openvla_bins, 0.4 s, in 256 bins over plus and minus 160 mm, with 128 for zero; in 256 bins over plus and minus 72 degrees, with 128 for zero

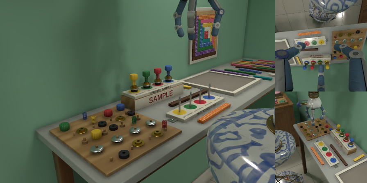R 155 -160 620, 5 95 32, -99 9 -11, 84, tips 0 -55 147, 41 24 147, -41 24 147. Base. Camera 314, -4 -95 -32

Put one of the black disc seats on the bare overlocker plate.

87 169 131 129 146 134 90 128 139 128 118 122 128 138 122 128 128 128 128
